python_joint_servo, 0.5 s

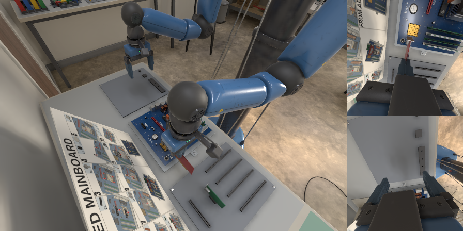R joints 11 -1 114 0 -113 79, 411 -279 126, 0 0 -100, -100 0 0, 94. L joints -11 16 91 1 -107 -79, 525 128 121, 0 -2 -100, -100 0 0, 1. Torso joints 786. Base. Camera 675 271 556, -40 -47 -78, -78 62 3
right.servo_j([0.190, -0.023, 1.991, 0.002, -1.964, 1.385])
right.gripper.move(0.094)
left.servo_j([-0.186, 0.287, 1.580, 0.019, -1.864, -1.379])
left.gripper.move(0.001)
torso.move(0.786)
base.move(0.000, 0.000, 0.000)

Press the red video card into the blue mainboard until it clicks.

left.servo_j([-0.434, 0.305, 1.553, 0.038, -1.842, -1.125])
left.gripper.move(0.000)
